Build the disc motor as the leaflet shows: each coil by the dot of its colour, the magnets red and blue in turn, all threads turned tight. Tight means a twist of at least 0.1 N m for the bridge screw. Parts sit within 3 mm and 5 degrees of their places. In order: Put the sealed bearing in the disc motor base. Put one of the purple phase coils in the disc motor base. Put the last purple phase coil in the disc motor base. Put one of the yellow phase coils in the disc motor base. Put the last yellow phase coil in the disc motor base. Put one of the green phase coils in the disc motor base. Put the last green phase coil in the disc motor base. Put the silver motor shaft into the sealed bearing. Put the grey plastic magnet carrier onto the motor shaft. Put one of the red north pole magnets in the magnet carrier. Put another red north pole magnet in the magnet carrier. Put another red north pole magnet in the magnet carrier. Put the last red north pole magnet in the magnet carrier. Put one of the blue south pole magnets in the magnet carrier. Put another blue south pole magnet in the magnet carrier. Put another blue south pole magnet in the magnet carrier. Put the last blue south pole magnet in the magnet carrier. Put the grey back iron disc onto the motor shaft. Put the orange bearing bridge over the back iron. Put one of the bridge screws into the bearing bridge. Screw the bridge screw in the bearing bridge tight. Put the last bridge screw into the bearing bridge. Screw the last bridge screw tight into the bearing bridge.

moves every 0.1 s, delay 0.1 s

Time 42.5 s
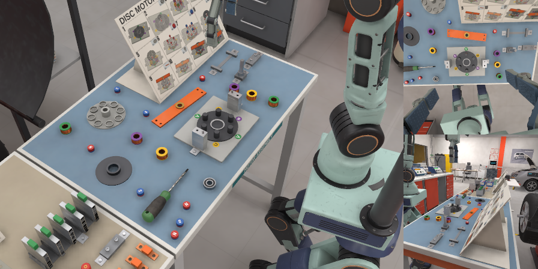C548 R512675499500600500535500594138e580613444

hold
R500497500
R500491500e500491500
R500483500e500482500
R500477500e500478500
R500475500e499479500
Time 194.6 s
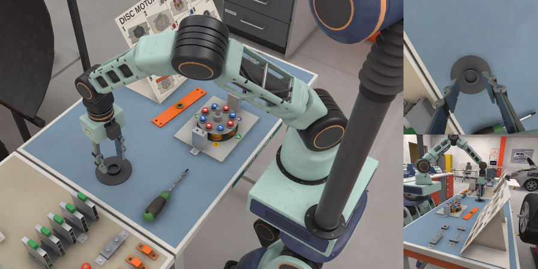C548 R438748450500600500568500573052e499625415

R500511500
R500512500
R500510499
R500508499
R500505500
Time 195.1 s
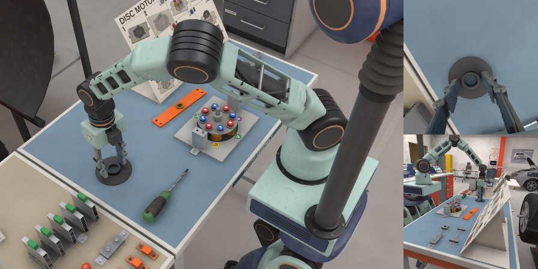C548 R438753450500600500568500573052e497627415

hold
hold
hold
R500500500500500500479
hold
hold
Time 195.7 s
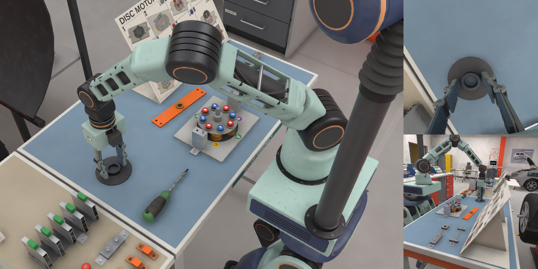C548 R438754450500600500568500573048e496628415

hold
hold
hold
hold
hold
R500491500
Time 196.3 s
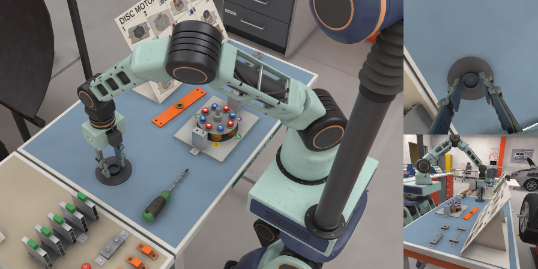C548 R438754450500600500568500573039e496628415

R500482500
R502472501
R505466503
R515462509
R527464516
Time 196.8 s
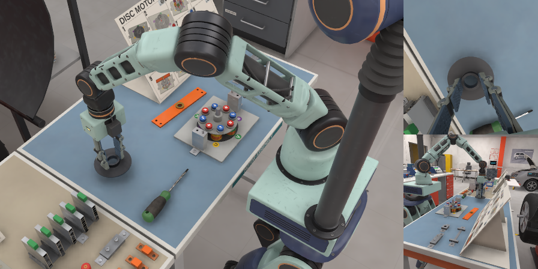C548 R439743450500600500568500573039e501622415

R539471522500501500500
R547479527e530476510
R551486530500501499500
R552491530
R554494531500501498500
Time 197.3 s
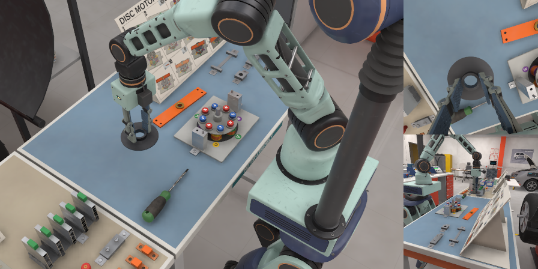C548 R461729463499600500569501572039e519608420

R554496530
R554498531500501499500
R553499531
R553500531500501499500
R552503530500501499500e514496512
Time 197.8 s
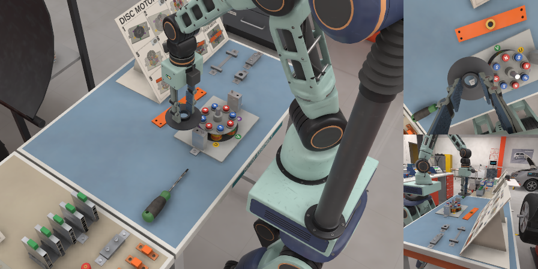C548 R490727479500600499570501571039e534600430

R547508527
R538513522
R522518514
R507520505
R500514500
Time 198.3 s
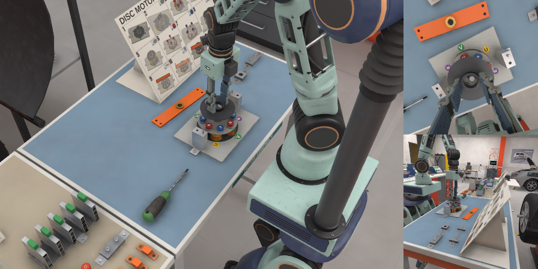C548 R513733492500600499571501571039e536599437

hold
hold
hold
hold
hold
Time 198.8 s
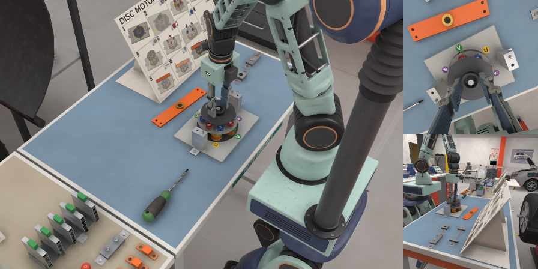C548 R513737492501600499571500571039e533601438

R500500500
R500502500
R500504500
R500505500
R500505500
R500504500
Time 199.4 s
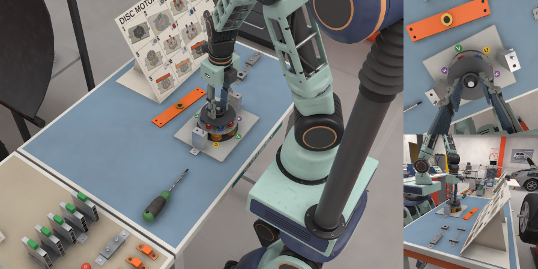C548 R513739492501600499571500571039e531602439

R500504500
R500504500
R500503500
hold
R500499500
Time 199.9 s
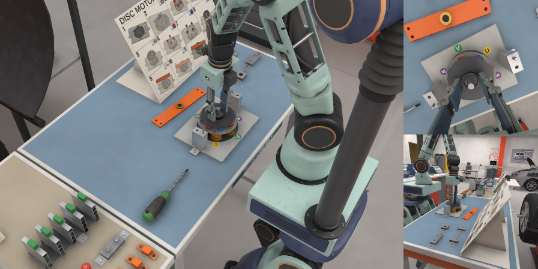C548 R512741492500600499571500571039e529602440

hold
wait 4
R500500500500500500513
hold
hold
hold
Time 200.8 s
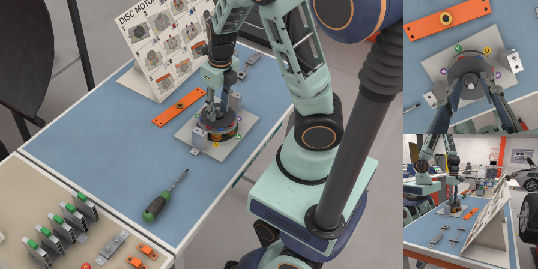C548 R512741492501600499571500571048e529602440

R500499500
R500491500500501500500
R498483501500503500500
R494482504500511500500
R489486508500520500500
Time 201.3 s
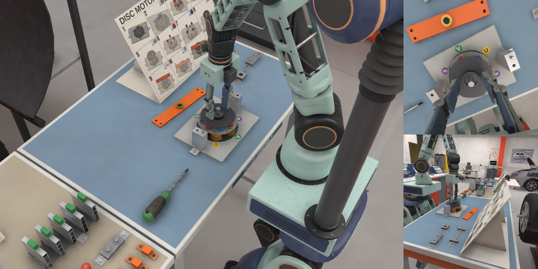C548 R512737492500600499572500569052e532601438

R484490512500527500500
R481493514500530500500
R479496515500531500500
R479498516500532500500
R478500517500532500500e469517499
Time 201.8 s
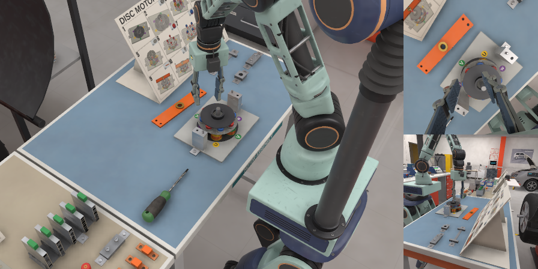C548 R503732499500600499597500526052e525604437

R478502517500531500500e469519499
R477504517501531500500e471520501
R478506517501531500500e473520502
R478509516501531501500e472523504
R479515515501530501500
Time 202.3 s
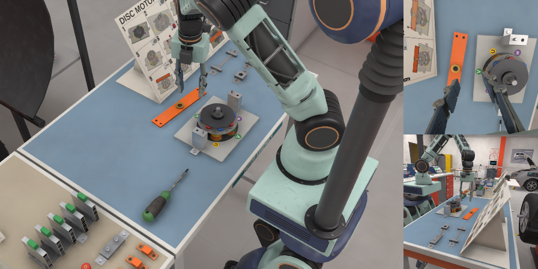C548 R491733508501600499594499466052e508615437

R483524513500524500500
R487531510500517500500
R493529505501509501500
R498522501
R501511500
